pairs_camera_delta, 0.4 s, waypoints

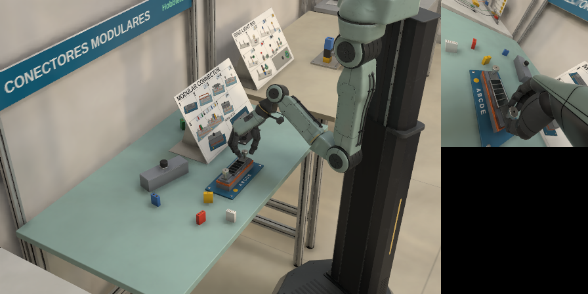R 95 16 2254, 0 84 55, -99 9 -14, 30, tips 19 31 149, 31 81 150, 8 81 150, -13 48 80. Base. Camera 1335, -1 -84 -55

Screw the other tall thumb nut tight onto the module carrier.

position x=+0 y=+0 z=+0 grip=-13 thumb thumb_x=+0 thumb_y=+6 thumb_z=+0 index index_x=+0 index_y=-6 index_z=+0 middle middle_x=+0 middle_y=-10 middle_z=-1 ring ring_x=+0 ring_y=+0 ring_z=+0 | base forward=+0 left=+0 turn_left=+0.0
